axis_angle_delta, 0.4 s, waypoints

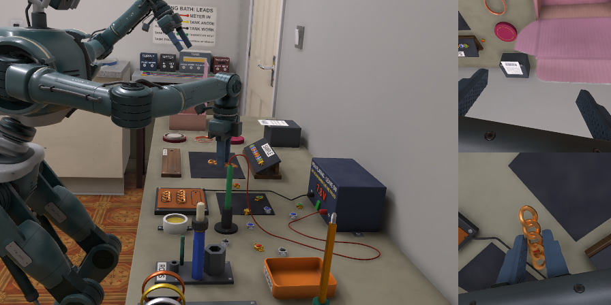R 545 -117 63, 1 0 -100, 40 92 0, 21. L 391 444 318, 59 -10 -80, 21 98 3, 110. Base. Camera 509 -1278 454, 4 95 -30, 100 -2 6

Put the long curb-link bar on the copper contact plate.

right position: -3.4 -8.1 0.0; rotation: 0.00 0.00 -1.00 33.4; gripper: 1.5
left position: 0.0 0.0 0.0
base: 0.0 0.0 0.0
